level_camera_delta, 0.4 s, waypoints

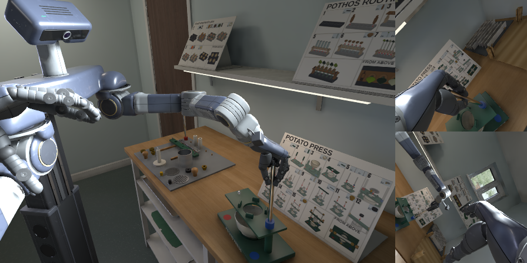R -194 137 309, 70 71 10, 49 -58 66, 96, tips 15 -12 123, 21 106 124, 4 106 125, -13 107 122, -28 104 102. L 186 390 591, -1 100 -1, -98 -1 -17, 6, tips 15 -36 124, 24 -53 126, 7 -61 126, -10 -40 66, -21 -39 59. Base. Camera 675, -2 37 93, 100 6 0

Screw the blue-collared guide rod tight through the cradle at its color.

R500500499500500500500 L500499501502514499494t501487496i498505498m499509496r500500497l501500497 B500500500
